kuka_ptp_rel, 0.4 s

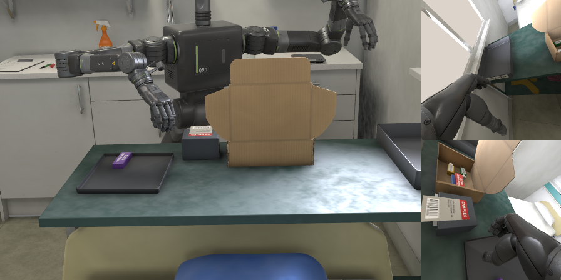R joints 82 87 -73 120 84 -58 14, 423 -353 123, 0 0 -100, 93 35 0, 47, tips 15 16 125, 21 78 126, 4 78 126, -13 79 122, -28 80 109. L joints 71 73 -21 105 79 -103 21, 421 433 300, 0 0 -100, -100 0 0, 96, tips 15 12 123, 21 -106 124, 4 -106 125, -13 -107 122, -28 -104 102. Torso joints 257. Base. Camera 2007 -948 628, -85 41 -32, 45 89 -4

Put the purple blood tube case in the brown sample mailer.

R: PTP_REL {A1 -2.65, A2 6.15, A3 -1.43, A4 -10.58, A5 22.31, A6 0.66, A7 -38.58}
